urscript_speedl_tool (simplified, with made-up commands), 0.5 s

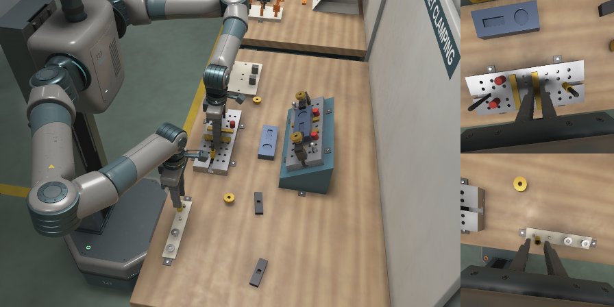R -150 1018 784, 0 100 1, -17 1 -99, 35. L -37 1028 1071, 0 100 0, -17 0 -99, 15. Base. Camera 1936, 1 72 69, 100 -1 0

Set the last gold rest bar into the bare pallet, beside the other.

right: speedl(in_tool([0.000, 0.000, 0.000, 0.00, 0.00, 0.00]), a=5)
right: rq_move(185)
left: speedl(in_tool([0.000, 0.000, 0.023, 0.00, 0.00, 0.00]), a=5)
left: rq_move(255)
set_base([0.000, 0.000, 0.000])
